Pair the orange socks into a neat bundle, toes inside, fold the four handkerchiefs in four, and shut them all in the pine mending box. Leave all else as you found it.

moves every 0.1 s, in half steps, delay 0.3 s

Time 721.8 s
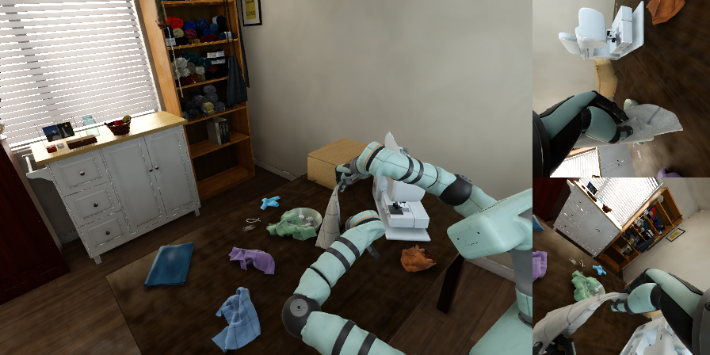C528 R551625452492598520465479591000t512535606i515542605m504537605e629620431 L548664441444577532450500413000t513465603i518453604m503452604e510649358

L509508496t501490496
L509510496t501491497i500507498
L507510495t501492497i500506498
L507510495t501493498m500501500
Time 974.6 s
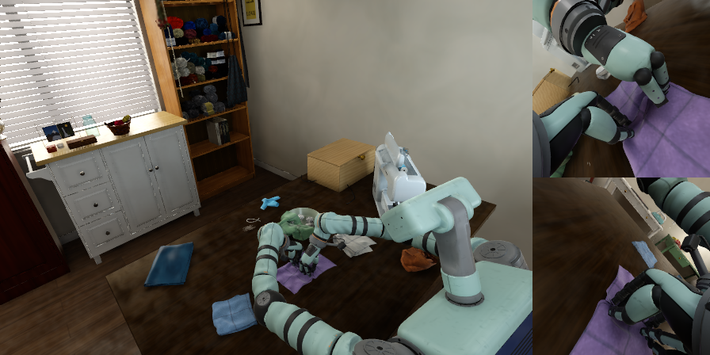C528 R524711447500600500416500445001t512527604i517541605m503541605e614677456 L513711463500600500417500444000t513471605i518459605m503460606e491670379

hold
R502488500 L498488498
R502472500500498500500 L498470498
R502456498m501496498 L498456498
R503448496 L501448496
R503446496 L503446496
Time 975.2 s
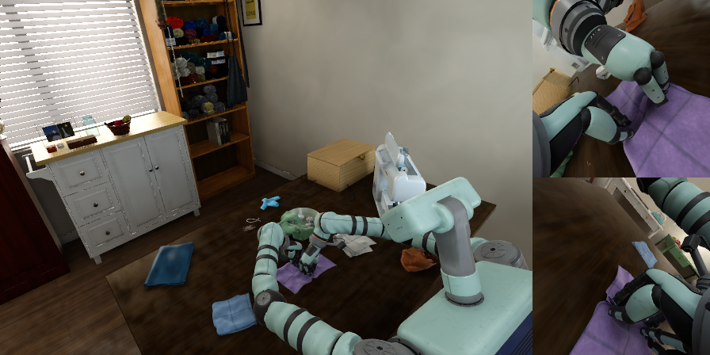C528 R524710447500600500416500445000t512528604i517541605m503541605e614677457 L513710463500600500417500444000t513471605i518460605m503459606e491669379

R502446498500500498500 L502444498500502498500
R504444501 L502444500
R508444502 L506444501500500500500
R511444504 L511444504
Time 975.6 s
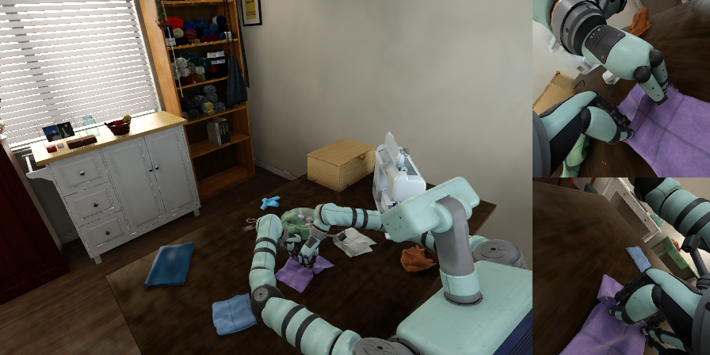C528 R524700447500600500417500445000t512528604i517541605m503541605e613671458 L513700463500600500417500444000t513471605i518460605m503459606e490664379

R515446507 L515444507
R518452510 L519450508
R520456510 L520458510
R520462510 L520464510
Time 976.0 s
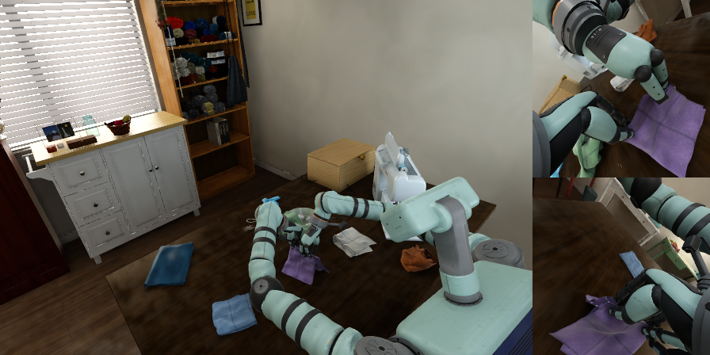C528 R525688448500600500417500445000t512528604i517541605m503541605e613664460 L514688463500600500417500445000t513471605i518460605m503459606e491657381

R518470510 L520470510
R513482507 L513482505
L506492499
hold
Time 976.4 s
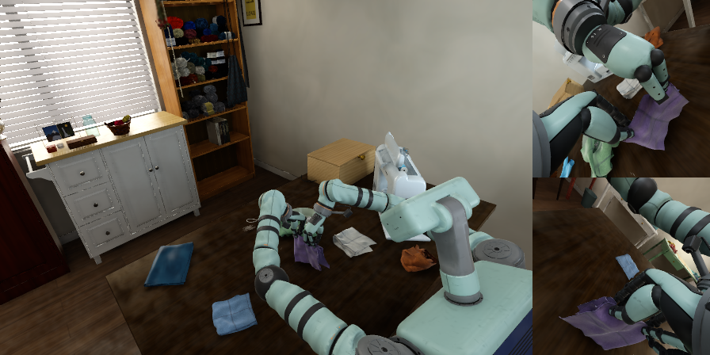C528 R529679450500600500417500445000t512528604i517541605m503541605e616658461 L518678466500600500417500445000t513471605i518460605m503459606e494652385

hold
hold
hold
L501498496
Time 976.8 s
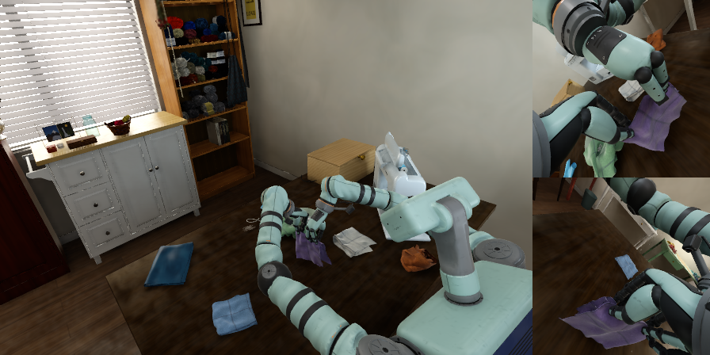C528 R531677452501600500417500445000t512528604i517541605m503541605e617657462 L519676467500600500417500445000t513471605i518460605m503459606e496650386

hold
L501498496
hold
hold
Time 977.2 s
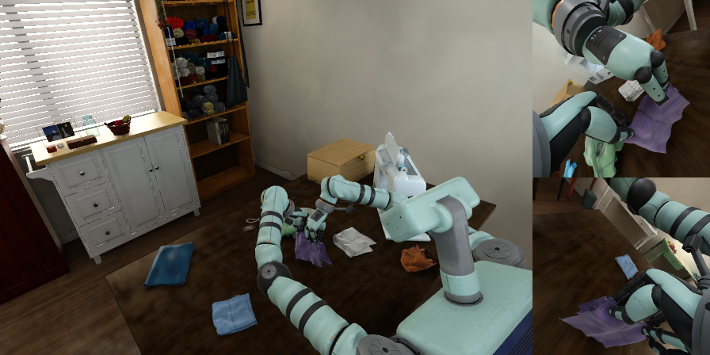C528 R531677451501600500417500445000t512528604i517541605m503541605e617657462 L519676467500600500417500445000t513471605i518460605m503459606e495650386

hold
hold
hold
hold
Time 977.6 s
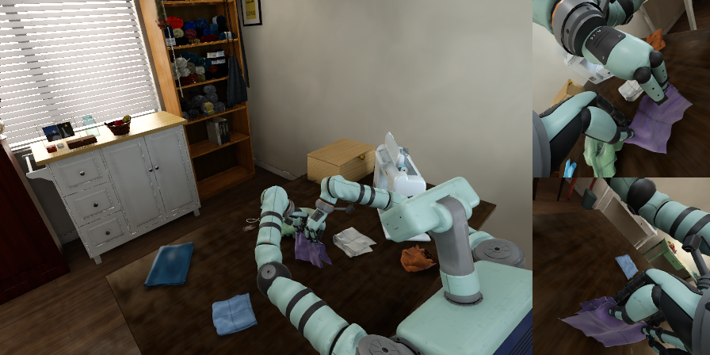C528 R531677451501600500417500445000t512528604i517541605m503541605e617657462 L519676467500600500417500445000t513471605i518460605m503459606e495651386

hold
hold
hold
hold
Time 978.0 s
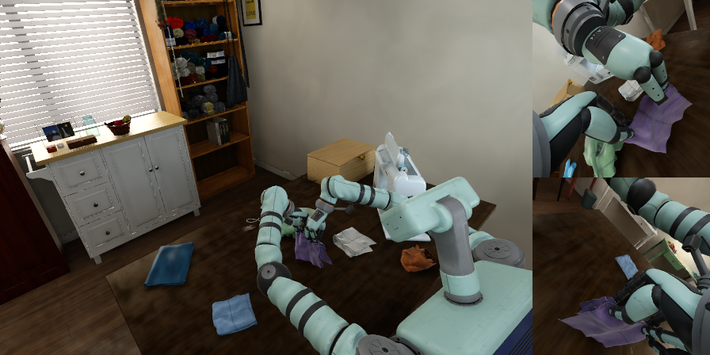C528 R531677451501600500417500445000t512528604i517541605m503541605e617657462 L519676467500600500417500445000t513471605i518460605m503459606e495651386

hold
hold
R495508493 L495508493
R488520489 L488520488
R484524487 L483526484
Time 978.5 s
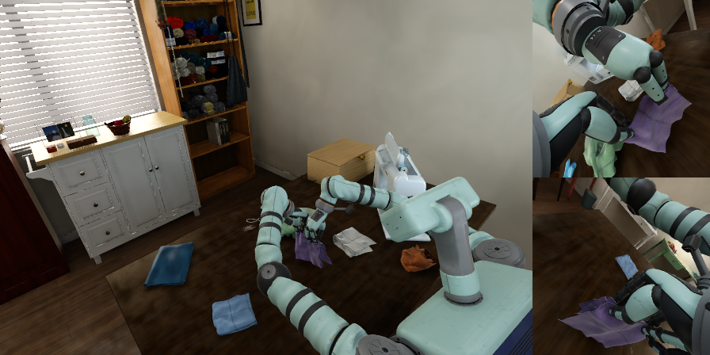C528 R531677451501600500417500445000t512528604i517541605m503541605e617657462 L519677467500600500417500445000t513471605i518460605m503459606e495651386

R483524484 L479524484
R479520482 L477520481500500498500
R473518481 L474518479503500496500
R470516476 L468516475503500496500e480514478
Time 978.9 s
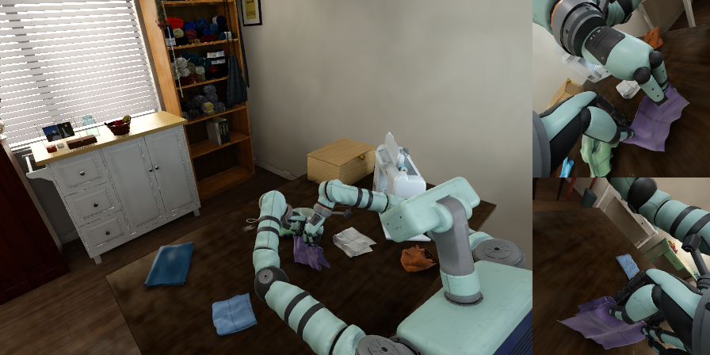C528 R528681450501600500417501445000t512528604i517541605m503541605e615659461 L517681465501600500417500445000t513471605i518460605m503459606e493653384

R467516473 L465516473503500494500
R465516473 L463516472503500494500
R465516473 L463516472503500494500
R465518473500500502500 L463518472503500494500
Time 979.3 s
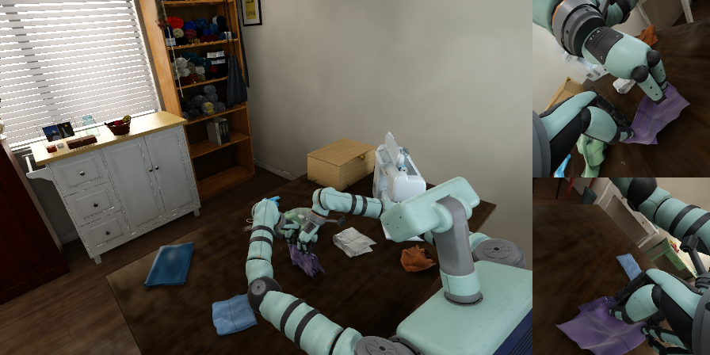C528 R522686446501600500417501444000t512528604i517541605m503541605e610662458 L511686461503600502417503445000t513471605i518460605m503459606e488657378

R465520473499500504500 L465520473503500494500
R467522473499500506500 L465522473503500496500
R468522475497500506500 L464524475503500496500
R468522475497500506500 L466524475503500494500
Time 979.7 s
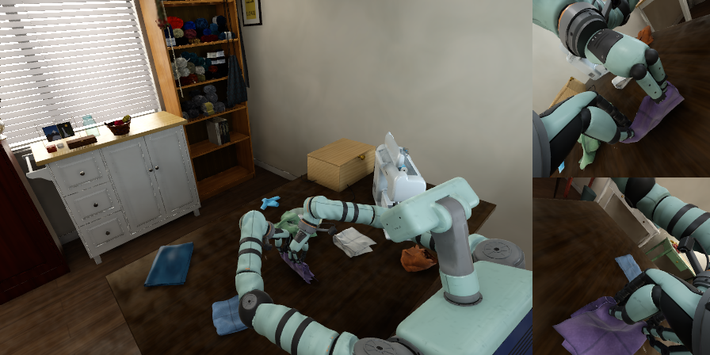C528 R514690440501600500417500444000t512528604i517541605m503541605e602663454 L502690456507600504417508445000t513472605i518460605m503459606e483662372

R468524475 L468522475503500494500
R470524476499500504500 L470522476503500496500
R472522478497500506500 L470522478503500496500
R473522481 L472524478503500496500
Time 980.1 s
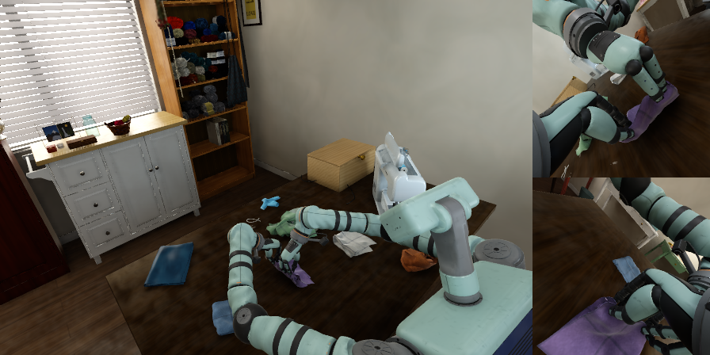C528 R505696435497600498417496444000t512528604i517541605m503541605e596667449 L493696450511599507417513445000t513472605i518460605m503459606e479666366

R475522481499502504500 L474522479503500496500
R477520481499502506500 L475520481
R481520482 L479520484502500498500
R483518484497500504500 L481518484503500496500
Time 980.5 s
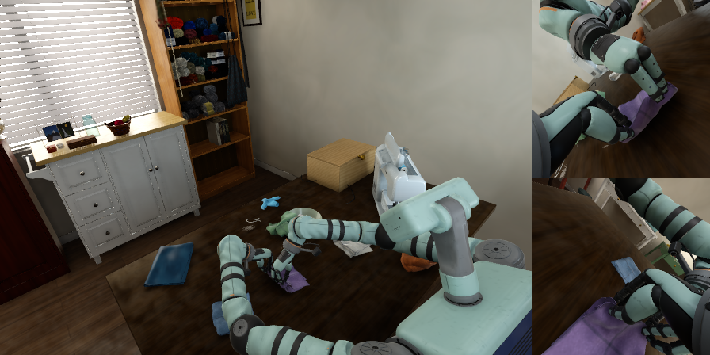C528 R498702430495600496417494444000t512528604i517541605m503541605e590670443 L486702446515599509418517445000t513472605i518460605m503459606e478670361

R484514487 L483516484
R494508491 L492506490
hold
R504496499
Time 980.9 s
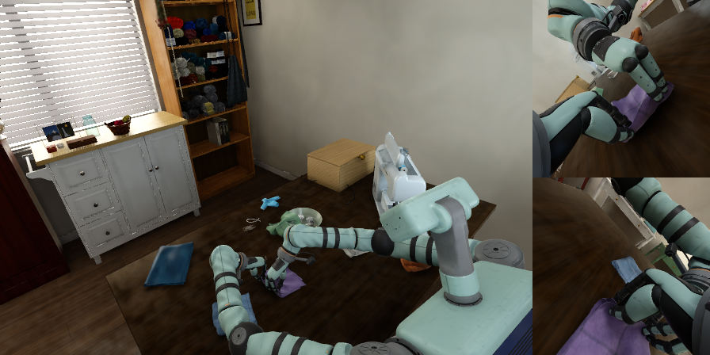C528 R492707427493600494417491445000t512528604i517541605m503541605e586672438 L481707442517598511419520446000t513472605i518460605m503459606e477673358

hold
hold
L502498498502500500500
R502496498t501509497i500495498m501497498 Lt501487496i499507497m501503498
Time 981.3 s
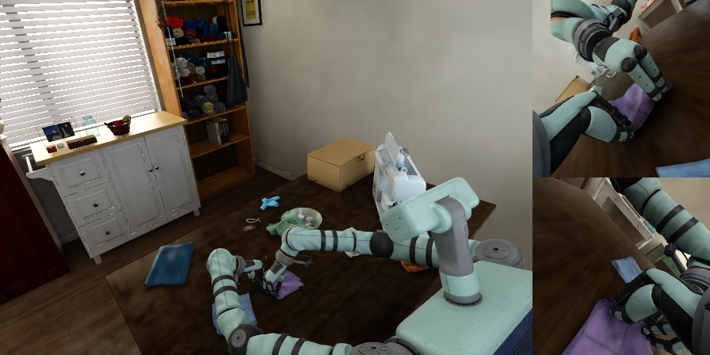C528 R491708426492600494417490445000t512528604i517541605m503541605e585672437 L479708441517598511419521446000t513472605i518460605m503459606e477673358

R501498496502500498500t501503499i500503500m500505500 L500498498t500494498i500498500m501495500
R501500496503500496500t500496500i500513501m500512500 L499498496498500502500t500503499i500487502m500489500
R499498496503500496500t500494500i500514500m500512499 L499498496497500504500t500506499i500487500m501489499
R497496493t500493501i500513500m500511500 L497496495497500507500t500508499i499482499m500488499
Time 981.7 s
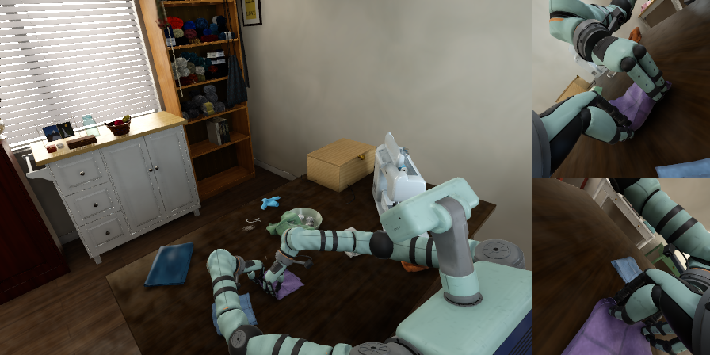C528 R490708425492600494417491445000t512528604i518541605m503542605e585672437 L479708441517598512419521446000t513472605i519460605m503459606e477674358

R495496493i500507500 L495494493495500507500t500505500i499489499m500492500
R494494491 L494492491495500507500i500494500
R492492490500500502500 L490492490494500509500
R490488490497500504500 L490490490495500507500
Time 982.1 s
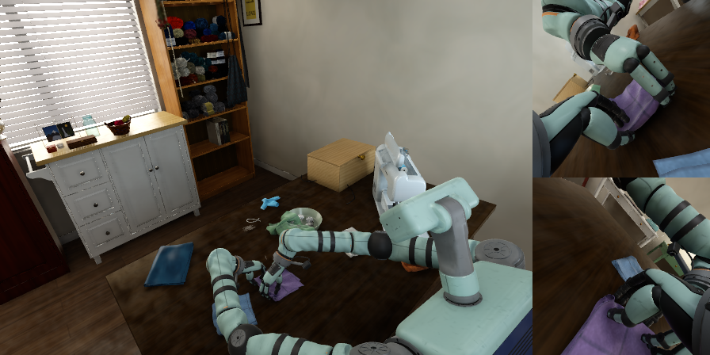C528 R489709425495600496417493444019t512523604i518555605m503555605e582671434 L478709440514599509418517446018t513477604i518446605m503446605e477673358

R492484490497500506500 L492484490497500506500
R495476493 L495476493497500504500
R499468494 L499468496497500504500
R503472496 L502472498e500480510
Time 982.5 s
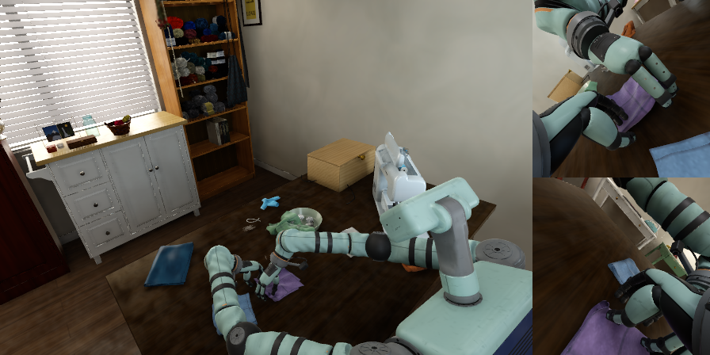C528 R486708423493600494417491444022t513522605i518557605m503557605e580669431 L475708438509599505417510445023t513478604i518443605m503443605e476671358

R504484499 L502486498500500502500
hold
L502496498
hold
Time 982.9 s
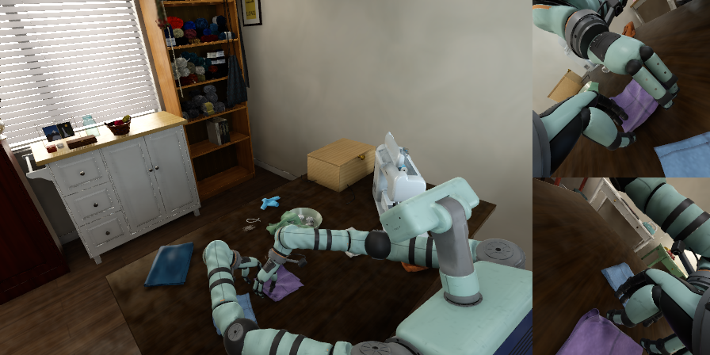C528 R485703422492600494417490444023t513522605i518557605m503557605e579667431 L474703438507600504417508445023t513478604i518443605m503443605e475667357

hold
hold
R509496498 L506494499
hold
R506496499
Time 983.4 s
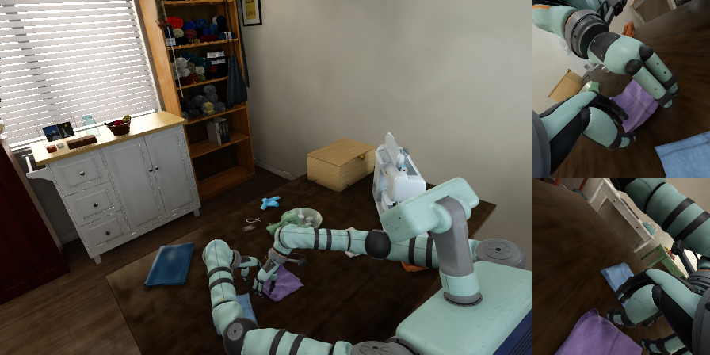C528 R485703422492600494417490444023t513522605i518557605m503557605e579666431 L474703438506600504417508445023t513478604i518443605m503443605e475666357

hold
hold
R520476510500510500500 L499484496498492502500t500505500i500495500m500495500
R537456519500520500500 L493470493497484504500t500511500i500489500m500489500
R546450523500524500500e546488558 L494464491497480506500t500516500i500484500m500485500
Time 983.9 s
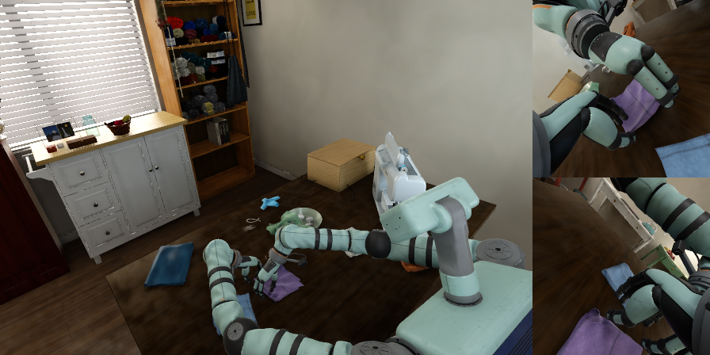C528 R485703422492600494418490444023t513522605i518557605m503557605e579667432 L474702438506600504417508445023t513478604i518443605m503443605e475666357

R550448526500526498500 L494464489495478505500t500518500i500482500m500483500
R552452528500528498500 L494470489495476505500t500519500i500482500m500482500
R551460530500528500500 L494480491497472504500t500518498i500486499m500482500
R553464533500528502500 L494486491498470502500t500511498i500490498
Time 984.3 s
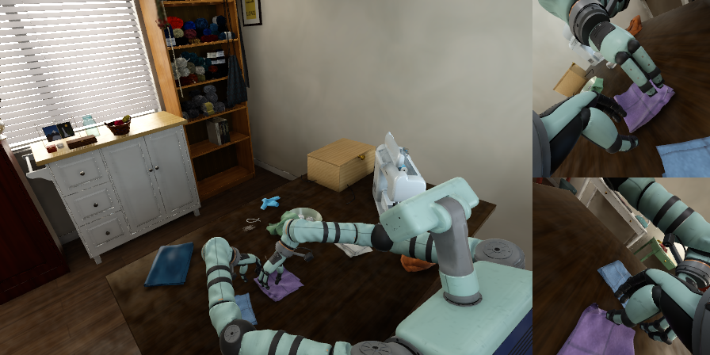C528 R491696426491600496411490455023t513522605i518557605m503557605e587666441 L472698437504600503423504436042t513487605i518433606m503433605e473664354

R556468535500526502500 L494488489498468502500
R558470538499526504500 L496490487500466500500
R556470537499528504500 L496490487502466500500t500501500
R554472539499528504500 L496490487500464500500
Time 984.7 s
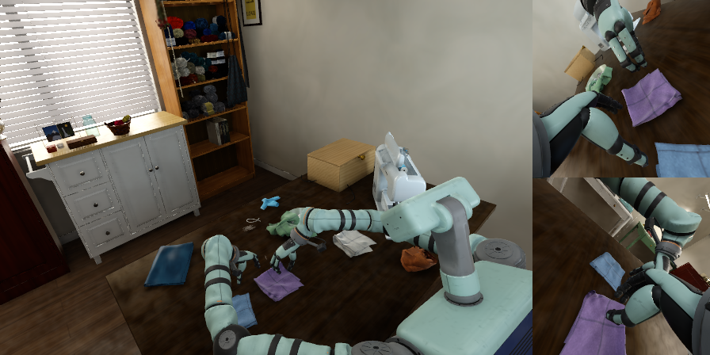C528 R502687433490600499404490475023t513522605i518557605m503557605e599662452 L470693435501600500438500422081t513508604i518414605m503412606e471660348

R553474541499528504500 L499492485500464500500
R552478539499528504500 L501494486500466500500
R550480538499526504500 L501494486500468500500
R546484537499526504500 L501494486500468500500
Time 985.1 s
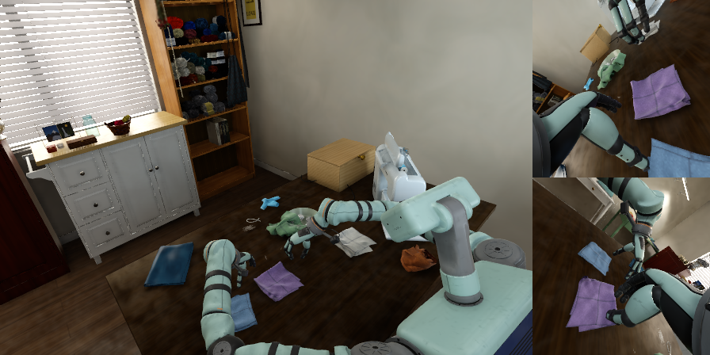C528 R514681441487599501401487496023t513522605i518557605m503557605e612659460 L469692432500600500461500408081t513511603i518411604m503410605e469658340

R542488535501524504500 L502494488500468500500
R539490532502522502500 L504494489500472500500
R537490532500522502500 L504496489500474500500
R533492529499520504500 L506496491500476500500
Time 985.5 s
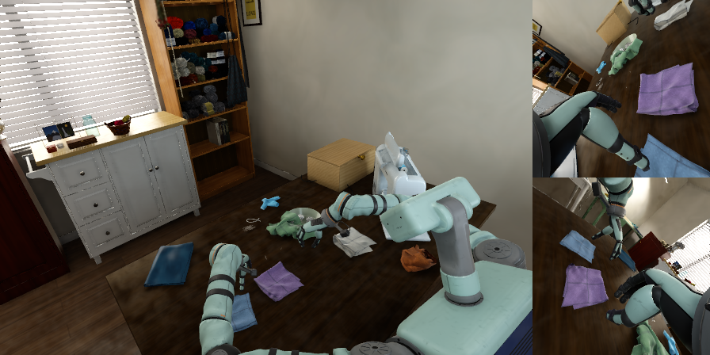C528 R525677450483599504403483517023t513522605i518557605m503557605e624656464 L468691429500600500487500401081t513510603i518411604m503410605e468655333

R528496524502516502500 L506496491500480500500
R516496513500510500500 L503496494500488500500
hold
L502496498
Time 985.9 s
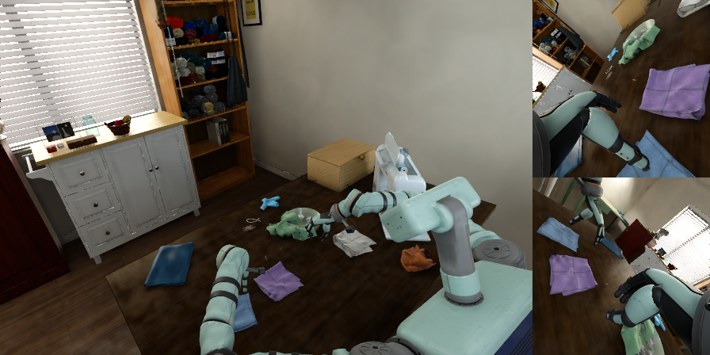C528 R533676457481598507408480533023t513522605i518557605m503557605e633655465 L469691427500600500507500400081t513510603i518411604m503410605e468652330

R502498498
L502496498
hold
R500498498
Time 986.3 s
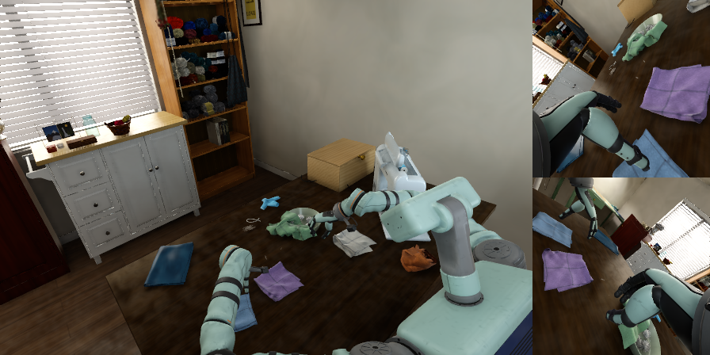C528 R534676459482598508409480537023t513522605i518557605m503557605e634655465 L469691426501600500513500401081t513510603i518411604m503410605e468652329

hold
R500498500
hold
hold
hold
